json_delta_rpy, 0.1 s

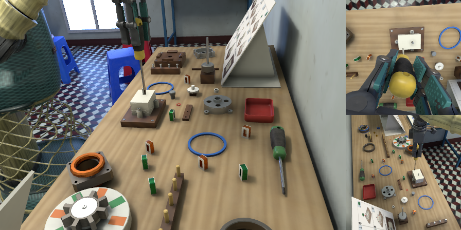R 569 -626 243, 0 -1 -100, 65 76 0, 30. Camera 562 -1341 423, 10 86 -51, 98 -16 -8

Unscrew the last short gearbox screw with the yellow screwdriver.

{"arm": {"position": {"x": 3.3, "y": 2.8, "z": 0.5}, "rotation": {"roll": 0.0, "pitch": 0.0, "yaw": -11.7}, "grip": 0.19}}
